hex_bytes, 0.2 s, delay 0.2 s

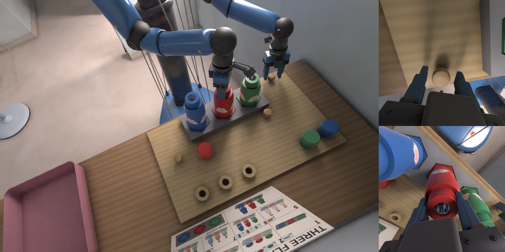R 31 630 451, 0 100 0, 27 0 96, 52. L 266 782 612, 1 99 -17, -100 0 -6, 51. Base. Camera 829, -14 89 43, 99 15 0

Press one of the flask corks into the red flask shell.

8008008008008008003D4800800800800800800CE5800800800
